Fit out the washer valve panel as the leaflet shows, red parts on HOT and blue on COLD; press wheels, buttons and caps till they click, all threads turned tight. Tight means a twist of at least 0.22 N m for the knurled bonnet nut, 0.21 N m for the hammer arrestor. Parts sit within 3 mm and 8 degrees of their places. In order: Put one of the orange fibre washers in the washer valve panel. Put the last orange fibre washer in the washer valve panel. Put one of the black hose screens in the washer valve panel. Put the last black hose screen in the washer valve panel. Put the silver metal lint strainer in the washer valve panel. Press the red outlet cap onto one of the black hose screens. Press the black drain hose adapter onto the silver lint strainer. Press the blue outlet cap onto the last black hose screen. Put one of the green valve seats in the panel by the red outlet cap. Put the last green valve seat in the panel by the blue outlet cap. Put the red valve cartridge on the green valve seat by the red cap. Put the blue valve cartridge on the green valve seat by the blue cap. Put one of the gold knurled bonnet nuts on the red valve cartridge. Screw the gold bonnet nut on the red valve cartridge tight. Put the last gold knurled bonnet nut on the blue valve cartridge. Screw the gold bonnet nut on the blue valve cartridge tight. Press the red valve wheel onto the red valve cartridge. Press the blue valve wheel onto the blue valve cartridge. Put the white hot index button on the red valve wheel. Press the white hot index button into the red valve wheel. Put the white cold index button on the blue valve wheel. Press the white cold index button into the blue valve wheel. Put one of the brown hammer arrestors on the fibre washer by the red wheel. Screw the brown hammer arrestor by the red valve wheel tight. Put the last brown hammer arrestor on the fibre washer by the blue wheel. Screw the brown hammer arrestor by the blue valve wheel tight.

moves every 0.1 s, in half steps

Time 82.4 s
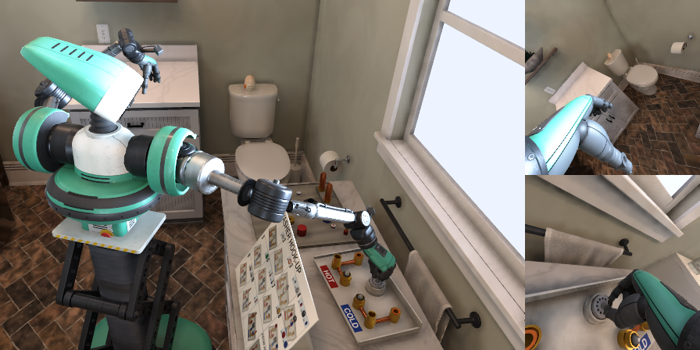C534 R606753485500600500587500451001t516535624i516558625m506545563r490542556l478541551e514667464 L401664631500600499480499402096t515512623i521394624m504394625r487393622l472396602e325661596

R500510500
R500510500
R500510500
R498510500t500509497i501491497r500501500
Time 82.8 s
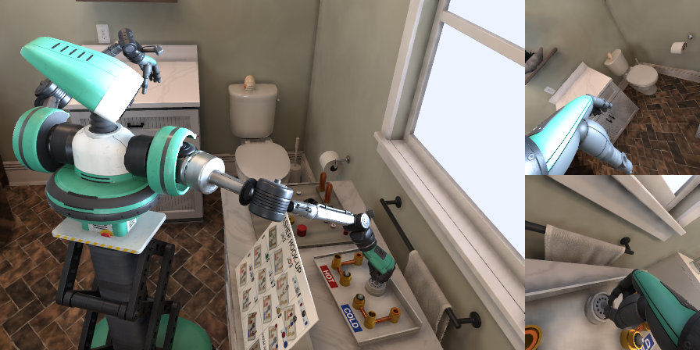C534 R606756485500600500587500451001t516535624i516558625m506545563r490542556l478541551e515667465 L401664631500600499480499402096t515512623i521394624m504394625r487393622l472396602e325661596

R498508500t500504499i500496499
R500502500t500499500i500501500r500499500
Rr500499500
Rt500499500i500502500
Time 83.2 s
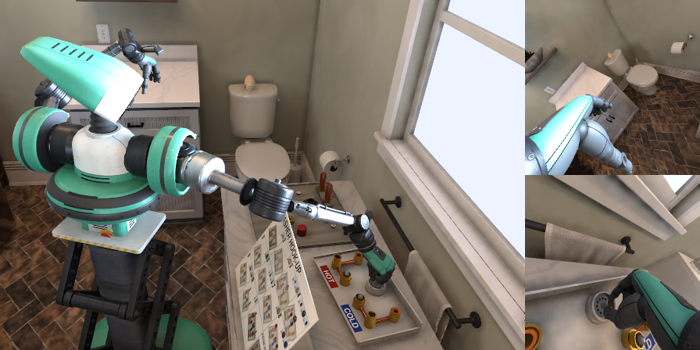C534 R606757485500600500587500451004t515534624i516560625m506545563r490542556l478541551e515667466 L401664631500600499480499402096t515512623i521394624m504394625r487393622l472396602e325661596

Rt500498500i500502500
Rt501497500i500503500
Rm500500501
Rt500498500i499502500m500499505r500498503l501498502
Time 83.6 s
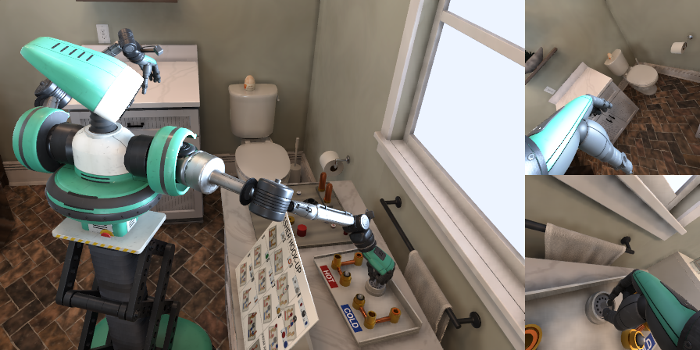C534 R606756485500600500587500451008t516531624i516563625m506545564r490542556l478541551e515667466 L401664631500600499480499402096t515512623i521394624m504394625r487393622l472396602e325661596

Rt499498500i499502500m500499504r500499506l500498505
Rm500499507r500499505l500499504
Rm500500505r500500503l500499503
Rm500500505r500500502l500500502
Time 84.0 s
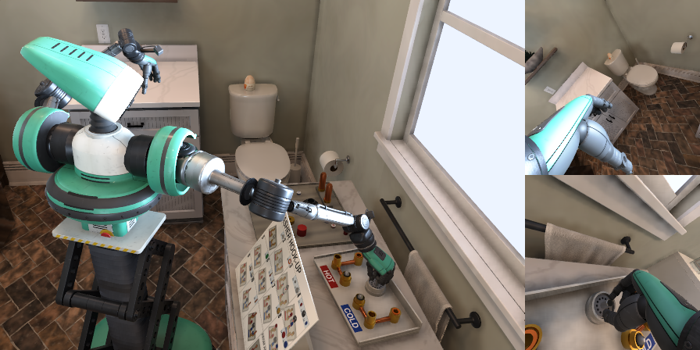C534 R606756485500600500587500451010t515529624i515565625m506543571r490540562l478539556e515667466 L401664631500600499480499402096t515512623i521394624m504394625r487393622l472396602e325661596

Rr500500502
Rm500500502r500500502l501500502
Rm500500502r500500502l501500502
R500490500r500500502
R500480500r500500502l500500502
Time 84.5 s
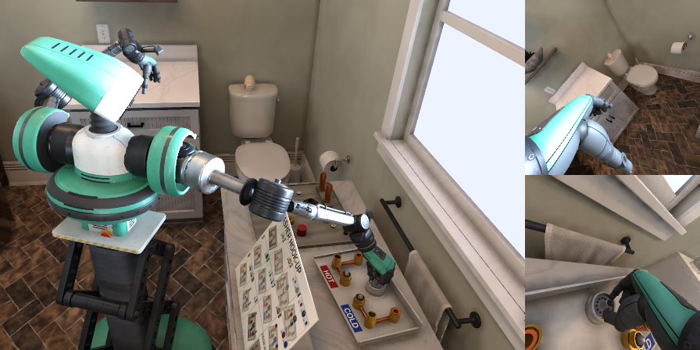C534 R606756485500600500587500451010t515529624i515565625m506543574r490540565l479539558e515667466 L401664631500600499480499402096t515512623i521394624m504394625r487393622l472396602e325661596

R498476500e493504486
R500478500e494502490
R500488500
hold
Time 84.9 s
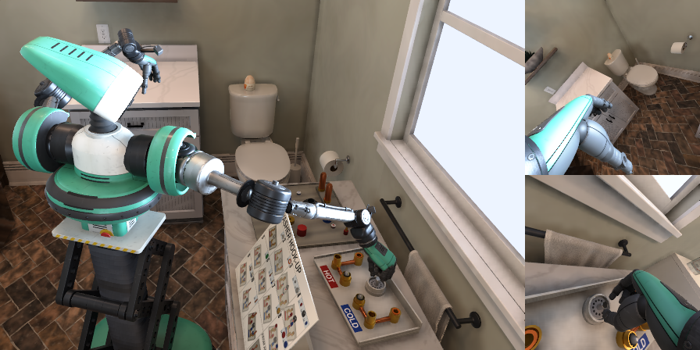C534 R606752485500600500587500451010t515529624i515565625m506543574r490540566l479539560e514667463 L401664631500600499480499402096t515512623i521394624m504394625r487393622l472396602e325661596

hold
R500498500
R500498500
Rt500497501i500504501m500500503
Rt499486502i501516502m499503518
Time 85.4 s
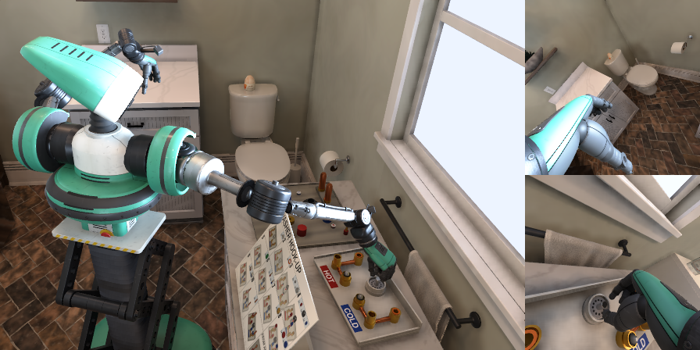C534 R606752485500600500587500451012t515528625i515567626m506543576r490540566l479539560e514667463 L401664631500600499480499402096t515512623i521394624m504394625r487393622l472396602e325661596

Rt500472501i504529501m498517538
Rt500465499i507533499m497551546
Rt501471497i506526497m500554533
Ri505514497m502546513
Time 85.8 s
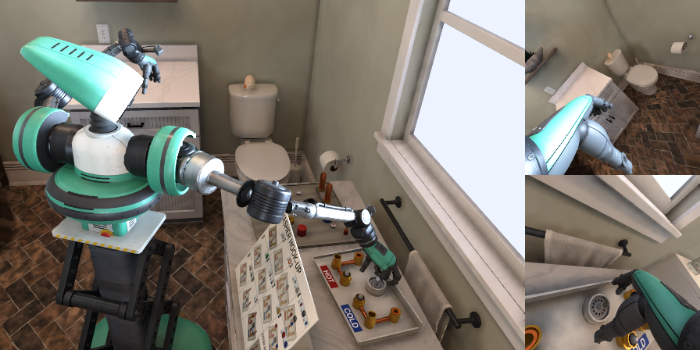C534 R606752485500600500587500451091t515492624i522603625m504591626r490540566l479539560e514667463 L401664631500600499480499402096t515512623i521394624m504394625r487393622l472396602e325661596

Rt500493498m502523501
hold
Rt500505501i501499500m500499499
R492488508t500511501i500493501m500491500
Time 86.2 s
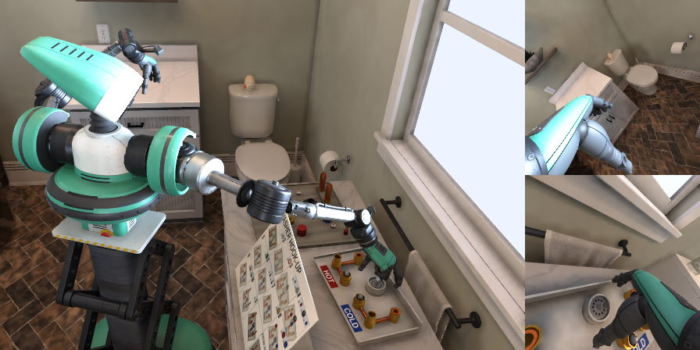C534 R605751485500600500587500451096t515491624i524605625m506604625r490540566l479539560e514667463 L401664631500600499480499402096t515512623i521394624m504394625r487393622l472396602e325661596

R483474519500498500500t500516501i500488501m500488500
R466470536500494500500t500513500i500486500m500488500
R451472554500492500500t500512500i500488500m500488500
R441478567500488500500t500513500i500488500m501488500
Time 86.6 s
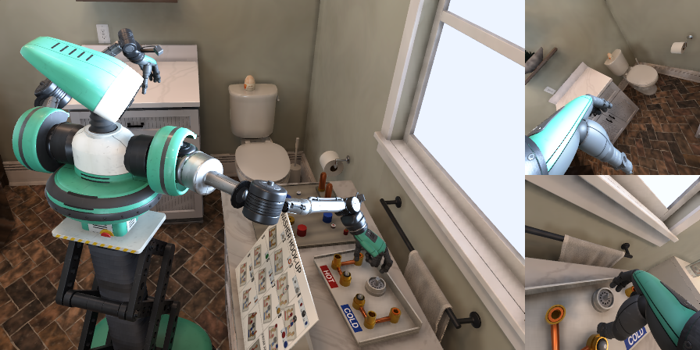C534 R597745494500600500590500456066t515507624i523589625m506589625r490540566l479539560e511664459 L401664631500600499480499402096t515512623i521394624m504394625r487393622l472396602e325661596

R434484575500486502500t500508500i500487500m501488500
R432490577500486502500t500506500i500495500m500494500e492500490
R432494579500484500500t500503500i500495500m500495500
R432498577500484500500t500501500i500499500m500499500
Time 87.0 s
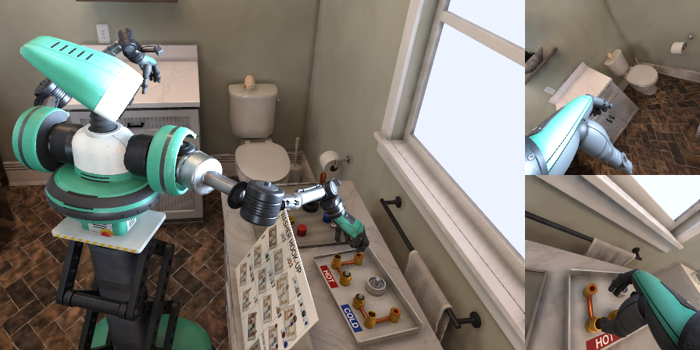C534 R583743511501600499594499466049t515515624i523579625m506579625r490540566l479539560e509663457 L401664631500600499480499402096t515512623i521394624m504394625r487393622l472396602e325661596

R432500575500484502500t500505500i500496500m500497500r500500498l500500499
R432502577500484502500t500501500i500498500r499500500l501500500
R434504579500484502500t500503500i500498500m500497500
R434508579500484500500t500499500m500499500r500500501l500500501e517512525
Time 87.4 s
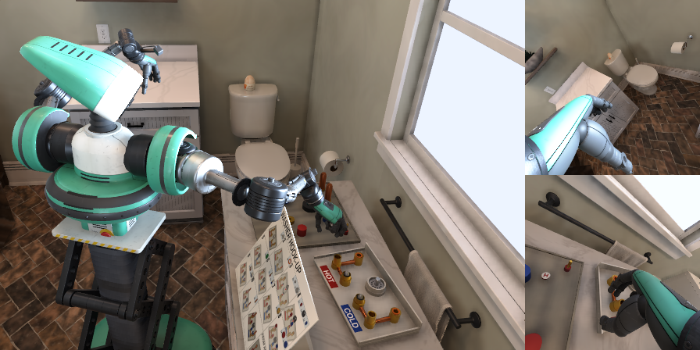C534 R568744529500600499598499478044t515518624i523577625m506577625r490540566l479539559e512663460 L401664631500600499480499402096t515512623i521394624m504394625r487393622l472396602e325661596

R434512577500484500500e520514533
R438516575500486502500
R443522569502488502500
R453528558
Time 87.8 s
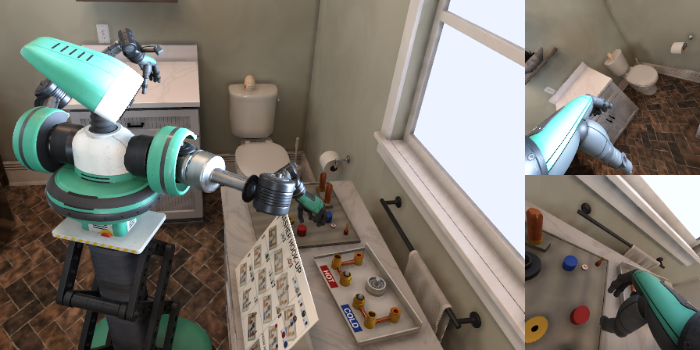C534 R555748544500600500599500487045t515517624i523576625m506577625r490540566l478539560e517665469 L401664631500600499480499402096t515512623i521394624m504394625r487393622l472396602e325661596

R464530546500496500500
R476530531
R487528515
R496516506
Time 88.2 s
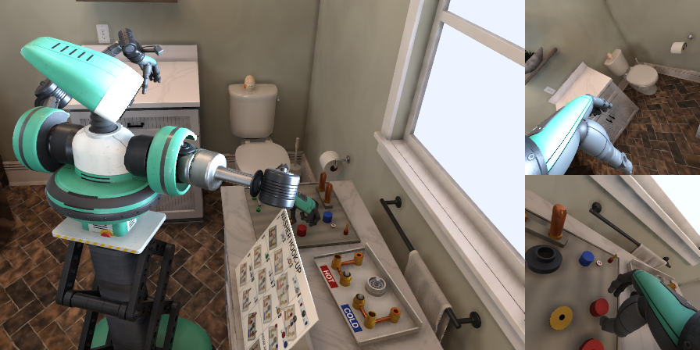C534 R550755550500600499599500488045t515517624i523576625m506577625r490540566l478539560e520667477 L401664631500600499480499402096t515512623i521394624m504394625r487393622l472396602e325661596

hold
R500500500
hold
hold
R500514500
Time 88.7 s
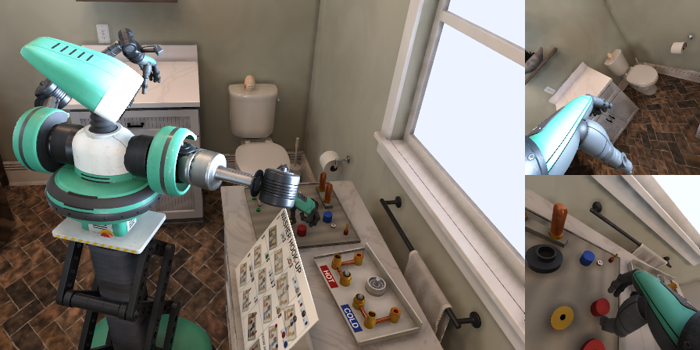C534 R550755551500600499599500488045t515517624i523576625m506577625r490540566l478539560e521667478 L401664631500600499480499402096t515512623i521394624m504394625r487393622l472396602e325661596

R500530500t500501500i500499500m500498500
R500536498t500503500
R500532498t500501500m500499500
R500518500t500504500i500498500m500498500l500500499
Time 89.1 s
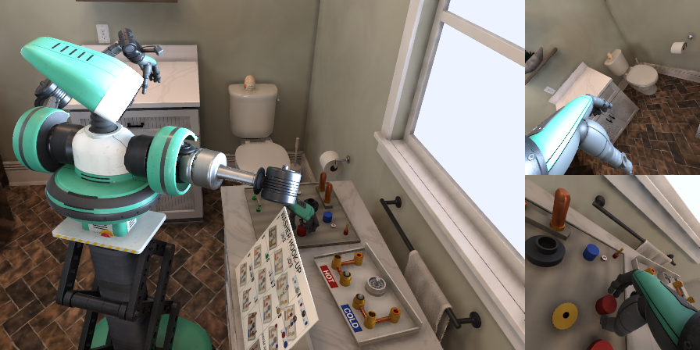C534 R550762550500600499599500489042t515518624i523576625m506575625r490540566l478539560e522667481 L401664631500600499480499402096t515512623i521394624m504394625r487393622l472396602e325661596

R500506500t500511498i500494499m500495498r500500498l501500498
Rt500502500i500499500m500499500r499500500l501500500
Ri500499500m500499500r500500501
Rt500501501i500497501m500497501r500500501l500500501
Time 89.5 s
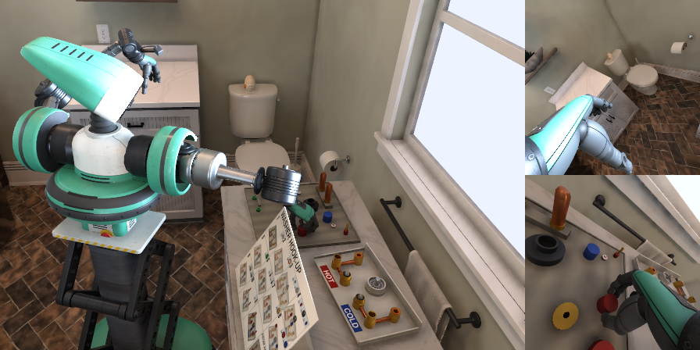C534 R550763550500600499599500489036t515522624i523573625m506573625r490540566l479539560e522668482 L401664631500600499480499402096t515512623i521394624m504394625r487393622l472396602e325661596

hold
Rt500504500i500495500m500496500
R500498500t499500500m500495500
Rt500501500i500498500m500499500
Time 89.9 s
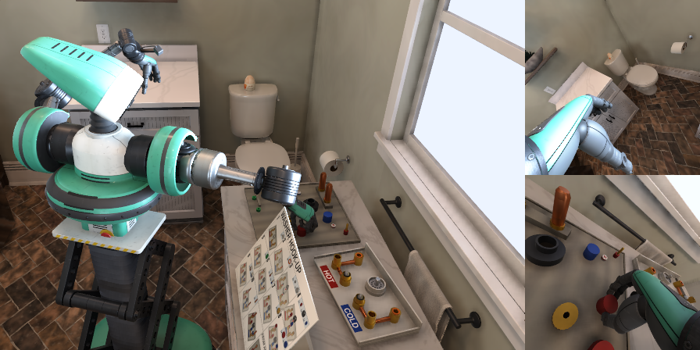C534 R550763550500600499599500489031t515523625i524569626m506568625r490540566l479539560e522668482 L401664631500600499480499402096t515512623i521394624m504394625r487393622l472396602e325661596

Rt500508498i500496499m500498499r500500499l500500499
Rt501516496i499494498m500496498r500500497l500500497
Rt502521494i499491497m500492497l501500497
Rt502519495i499490497r500500497
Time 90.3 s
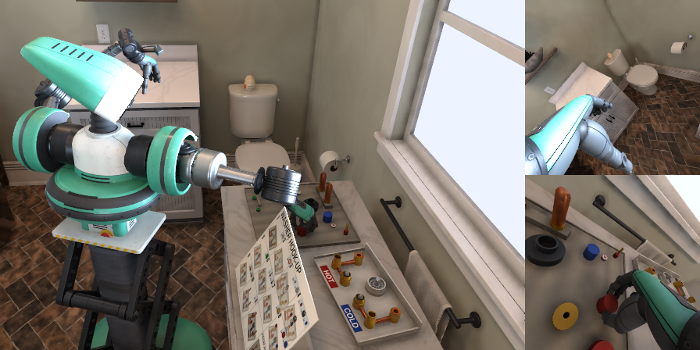C534 R550763550500600499599500489028t515526624i524569625m507568625r490540563l479539557e522668482 L401664631500600499480499402096t515512623i521394624m504394625r487393622l472396602e325661596

Rr500500497l501501497
Ri499490498m499492497
Rr500500497
Rr500500497l500500498
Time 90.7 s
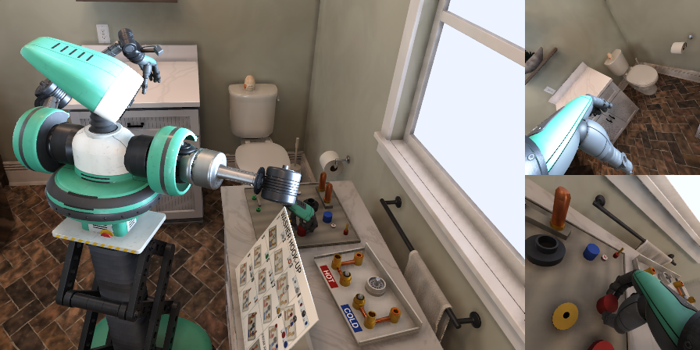C534 R550763550500600499599500489027t515526624i524569625m506568625r490540560l479540554e522668482 L401664631500600499480499402096t515512623i521394624m504394625r487393622l472396602e325661596

R504486492500504500500
R511468479500508500500r500501497l500500498
R522454457500520500500
R531450435500534500500
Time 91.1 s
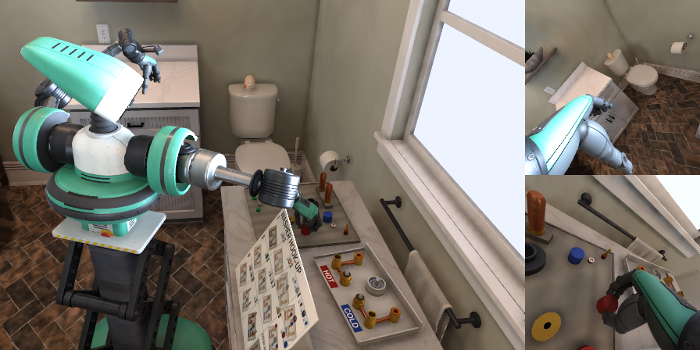C534 R554755544500600500597500477027t515526624i524569625m506568625r490541557l479540552e520666476 L401664631500600499480499402096t515512623i521394624m504394625r487393622l472396602e325661596

R540452422500542500500r500501499l500501499e477498445
R546456414500548500500
R547464408500550500500
R547468406498552500500r499501499l500501499
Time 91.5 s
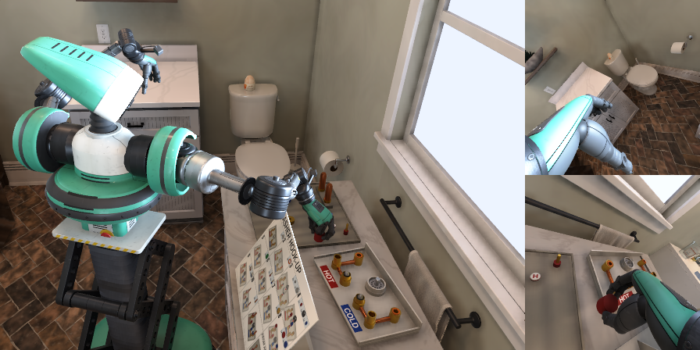C534 R564746524500600500583500444027t515526624i524569625m506568625r490542557l478541551e515665465 L401664631500600499480499402096t515512623i521394624m504394625r487393622l472396602e325661596

R549472406498554500500
R551476406500552500500
R549482408500550500500
R546488412498546500500e494506492
